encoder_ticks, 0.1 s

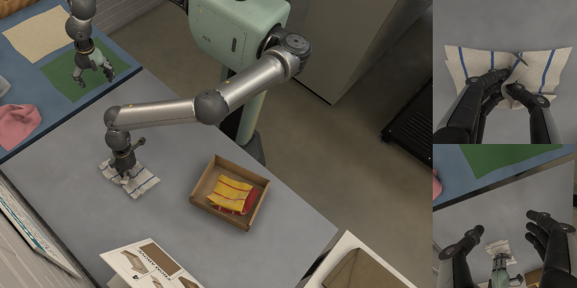R joints 133 52 -126 118 -78 22 -11, 464 -297 194, 0 0 -100, -94 33 0, 76, tips 0 -47 145, 23 46 146, 0 46 146, -23 45 147. L joints 95 -4 -115 59 -70 17 57, 603 -26 19, 0 0 -100, 14 99 0, 2, tips 0 10 144, 23 -1 145, 0 -9 147, -23 1 146. Torso joints 680. Base. Camera 903 499 1202, -44 -26 -86, -62 78 8
3566,2638,612,3388,1161,2300,1928,76,0,-47,145,23,46,146,0,46,146,-23,45,147,3126,1997,735,2716,1253,2239,2698,2,0,10,144,23,-1,145,0,-9,147,-23,1,146,680,0,0,2048

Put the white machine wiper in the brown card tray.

3566,2638,612,3388,1161,2300,1928,75,0,-47,145,23,46,146,0,46,146,-23,45,146,3128,1996,735,2714,1251,2241,2697,0,0,-5,137,23,4,143,0,1,143,-23,6,143,680,0,0,2048
